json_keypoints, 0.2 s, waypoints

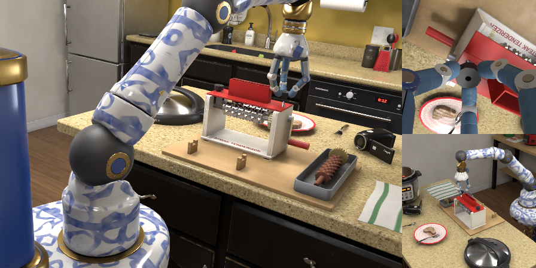R 593 -129 192, 0 0 -100, 0 100 0, 21, tips 0 -19 146, 16 9 146, -16 9 146. Base. Camera -429 -481 438, 81 47 -34, 53 -85 8
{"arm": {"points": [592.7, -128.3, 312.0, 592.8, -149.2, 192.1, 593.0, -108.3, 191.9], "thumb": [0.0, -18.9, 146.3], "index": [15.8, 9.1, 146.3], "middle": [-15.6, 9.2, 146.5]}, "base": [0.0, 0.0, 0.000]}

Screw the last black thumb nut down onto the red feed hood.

{"arm": {"points": [595.0, -128.3, 308.9, 595.8, -141.6, 189.0, 596.0, -115.7, 188.9], "thumb": [0.0, -6.0, 140.1], "index": [0.7, -1.5, 137.3], "middle": [-0.5, -1.4, 138.3]}}
